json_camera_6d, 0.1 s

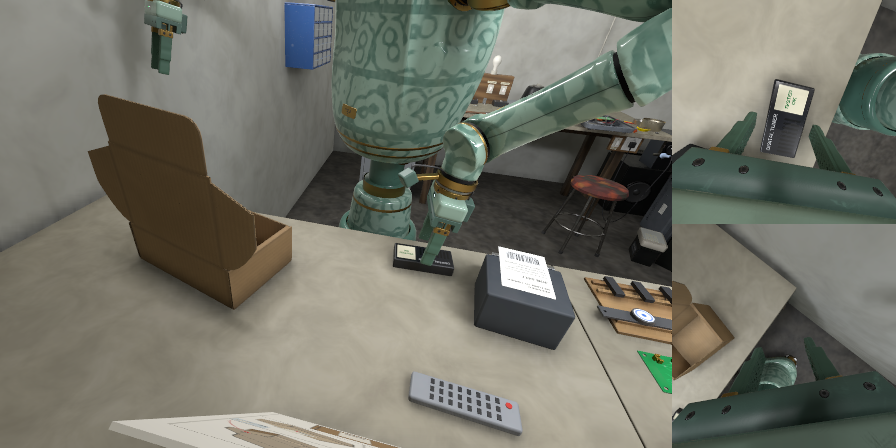R -388 -350 739, -26 88 39, -59 -47 66, 55. L 175 42 648, -21 82 54, 17 -51 84, 74. Base. Camera 414, 6 -85 -53
{"right": {"position": [-0.388, -0.350, 0.739], "rotation": [-0.761, 0.064, -0.645, -0.595, -0.465, 0.655], "gripper": 0.055}, "left": {"position": [0.175, 0.042, 0.648], "rotation": [-0.964, -0.265, 0.034, 0.170, -0.511, 0.843], "gripper": 0.074}, "base": [0.000, 0.000, 0.000]}

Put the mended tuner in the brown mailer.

{"right": {"position": [-0.389, -0.349, 0.739], "rotation": [-0.761, 0.064, -0.645, -0.595, -0.465, 0.656], "gripper": 0.055}, "left": {"position": [0.173, 0.056, 0.660], "rotation": [-0.964, -0.265, 0.034, 0.170, -0.512, 0.842], "gripper": 0.074}, "base": [0.000, 0.000, 0.000]}
